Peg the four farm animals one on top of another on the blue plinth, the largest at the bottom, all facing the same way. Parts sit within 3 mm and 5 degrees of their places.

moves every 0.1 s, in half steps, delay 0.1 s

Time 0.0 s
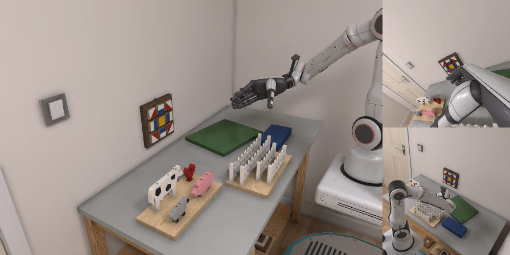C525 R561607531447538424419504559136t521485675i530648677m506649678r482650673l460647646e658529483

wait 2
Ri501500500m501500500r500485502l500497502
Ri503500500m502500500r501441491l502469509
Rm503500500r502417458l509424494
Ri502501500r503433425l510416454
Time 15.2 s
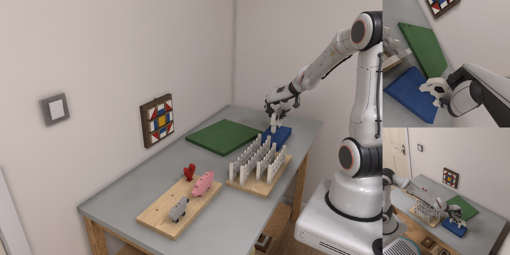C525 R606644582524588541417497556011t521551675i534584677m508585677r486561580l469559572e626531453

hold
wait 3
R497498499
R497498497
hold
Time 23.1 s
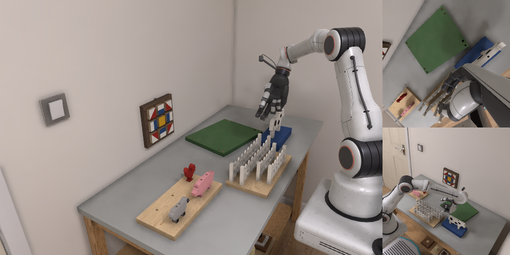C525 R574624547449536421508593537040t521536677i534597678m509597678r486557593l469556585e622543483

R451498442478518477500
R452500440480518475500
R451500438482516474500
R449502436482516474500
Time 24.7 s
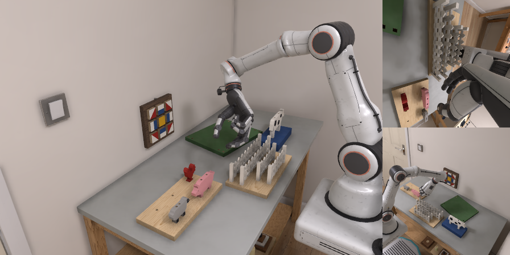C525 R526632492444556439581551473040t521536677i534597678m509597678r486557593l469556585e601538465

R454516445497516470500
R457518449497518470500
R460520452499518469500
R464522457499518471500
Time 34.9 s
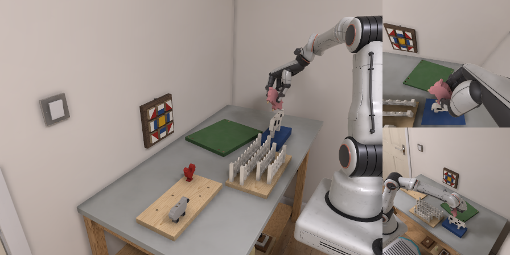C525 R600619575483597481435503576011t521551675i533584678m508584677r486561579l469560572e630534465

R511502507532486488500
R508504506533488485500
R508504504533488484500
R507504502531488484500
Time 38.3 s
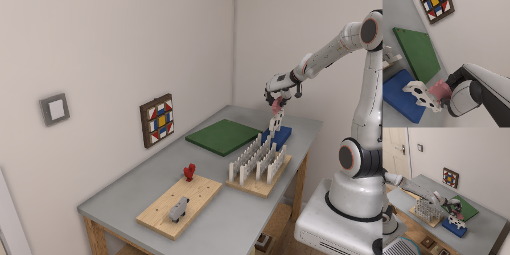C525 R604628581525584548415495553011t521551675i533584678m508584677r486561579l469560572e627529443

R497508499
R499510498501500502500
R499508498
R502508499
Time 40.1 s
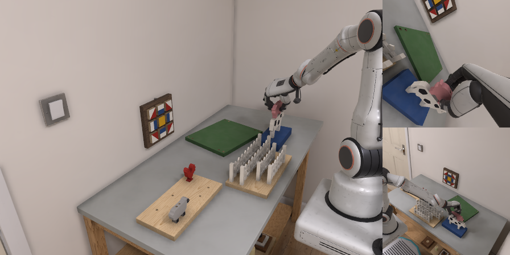C525 R604634581524584548415494553017t520548676i533586678m509587677r486561579l469560572e627529446

R500496500t501487500i500511500m500511500
R500490500t501489501m500508501r500497508l501497507
R501480497i501505500r500498506l501498504
R499466496m500501501r500496506l501498507
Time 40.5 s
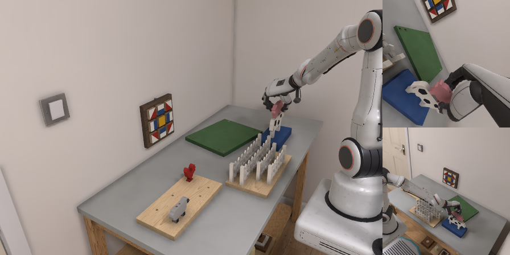C525 R604633581524584548415494553039t521537676i533597678m509597678r486558585l469557577e627529445

R495452491i501501500r500498505l501499506
R485442479
R473440467499500498500r500500503
R459446450r500501502l501500501
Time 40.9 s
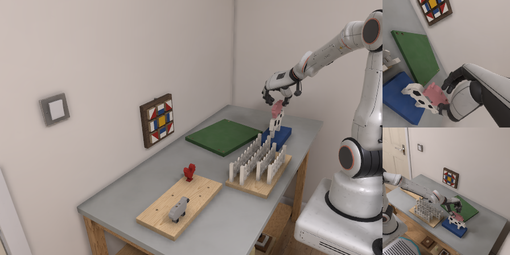C525 R601622578524584548415494553041t521536677i534598678m509597678r486556591l469555583e628529436

R448456434r500501502
R441470424499502498500
R435482420
R433488418
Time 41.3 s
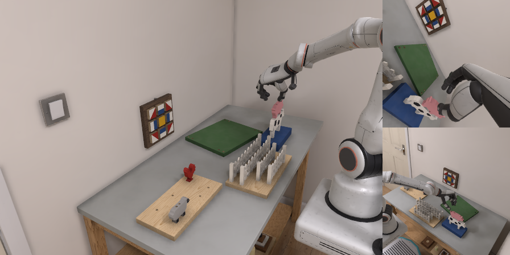C525 R589613563526583549416495553041t521536677i534598678m509597678r486557593l470555584e632530421

R435494418
R435500418
R433504418
R433508418496500499500
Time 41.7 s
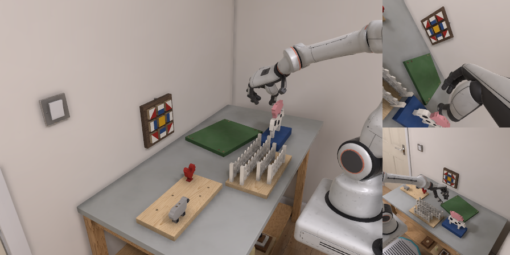C525 R575612545526583549416495553041t521536677i534598678m509597678r486557593l470555584e642533413

R432510416
R433512418
R432516416498500501500
R433516420
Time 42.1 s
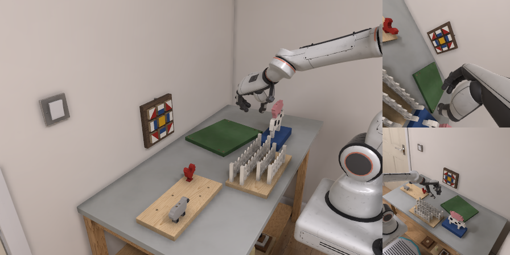C525 R558614524526583549416495553041t521536677i534598678m509597678r486557593l470555584e650533417

R433518418
R433520418496500499500
R433522420
R433522418
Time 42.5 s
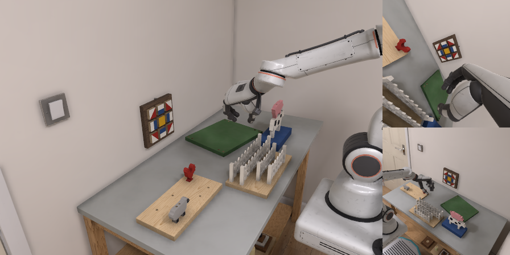C525 R545617509526583549416495554041t521536677i534598678m509597678r486557593l470555584e649532427

R435524418
R435526420497500499500
R436526422
R433528418
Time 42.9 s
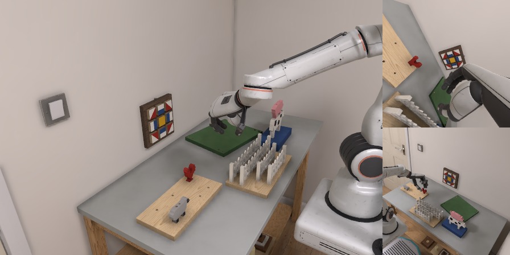C525 R530622491527583549416496554041t521536677i534598678m509597678r486557593l470555584e637529434

R436528422496500499500
R438528421
R438530423497500499500
R436532423497500499500
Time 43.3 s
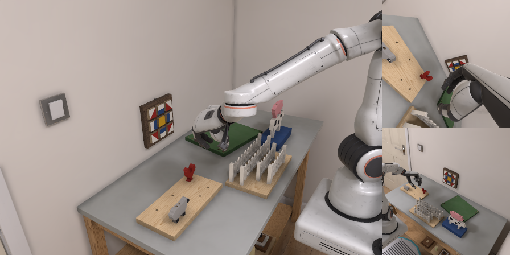C525 R514629471528583548416497554041t521536677i534598678m509597678r486557593l470555584e620529434

R436534422
R438536421497500499500
R439536425497500499500
R439540427
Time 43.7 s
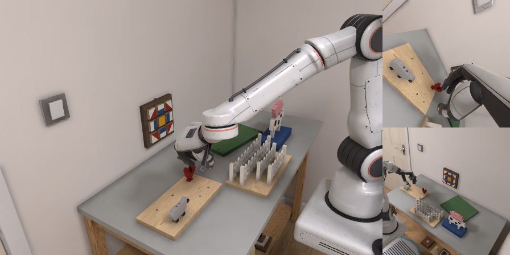C525 R502636455529583548416498554041t521536677i534598678m509597678r486557593l470555584e601533429

R442542428497500499500
R448544433
R455544443
R467536462
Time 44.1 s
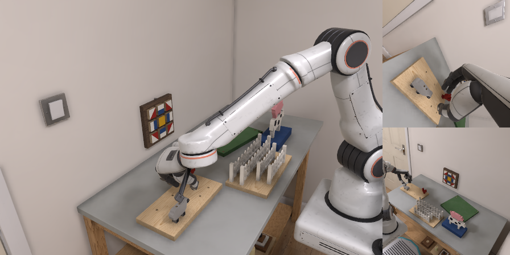C525 R488646438530583547416499555041t521536677i534598678m509597678r486557593l470555584e585541422

R480526477496500501500
R493516490
R499508498
hold
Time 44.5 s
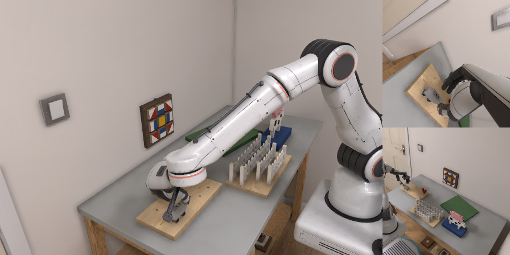C525 R485651435530583546416500555041t521536677i534598678m509597678r486557593l470555584e581543420

hold
hold
hold
hold
R503498503
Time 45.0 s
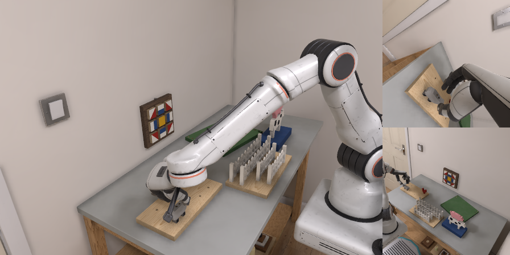C525 R485651435530584546416500555041t521536677i534598678m509597678r486557593l470555584e582543420

hold
hold
R503498501
R503502503
R504510507t501503500i500498500m500497500
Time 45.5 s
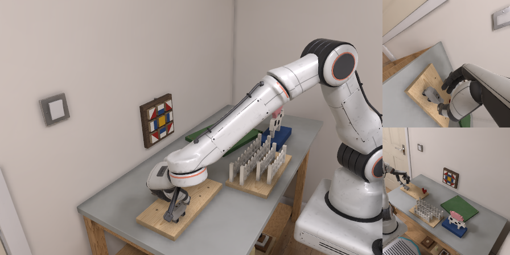C525 R485652435530584546416500555040t521536677i534598678m509597678r486557593l470555584e582543420

R507522508t501504500i500496500m500496500
R507530508500498500500t500505500i500494500m500494499
R504536507t500504500i500496500m500494499
R503536503t500504500i500496500m500495500
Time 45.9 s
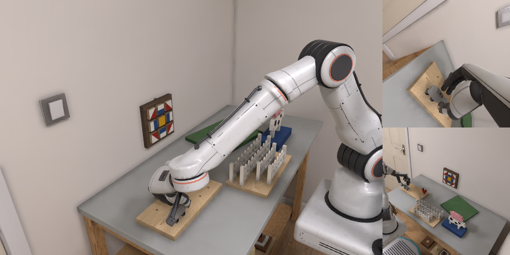C525 R486658437530584546416500554029t521541677i534592678m509591678r486557593l470555584e580544420

R503532501t500504500i500496500
R503524501t499500500i500499500m500501500
R503512501t500506499i499497500m500497499r500501499l500500499
R503506501t500502500i500499500m500499500r500500501l500500501
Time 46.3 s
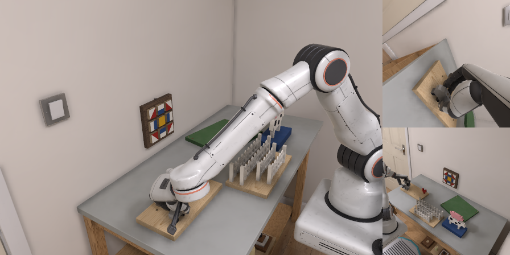C525 R486664437530584546416500554021t521546676i533588678m509588677r486557593l470555584e578546419

Rt501505499i499498500m500498500r500500499l500500499
Rt501511497i499495498m500495498r500501496l501501497
R502498499t500501500i500498500m500498500r500500501l501500500
Rt499495501i501501501m500501501r500500502
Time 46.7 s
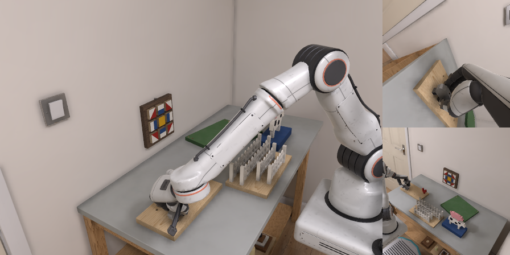C525 R486664437530584546416500554015t522550675i533586677m509586677r486557591l470556582e577546419

Rt501509497i500496499m500495498r500500501l500500501
Rt503527491i498487496m499487495r500500496l500500497
Rt504537484i497482493m499482491
Rt504535486r500500496l501501496
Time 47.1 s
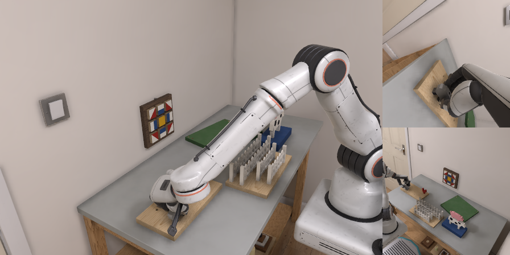C525 R486664437530584546416500554011t522552675i533585677m509585677r486557590l470556581e577546419

Rm499482492r500500496l501501496
R503494501i497483494r500500496
R503488501t504534485r500501496l500501497
R503478501r500501496l500501497
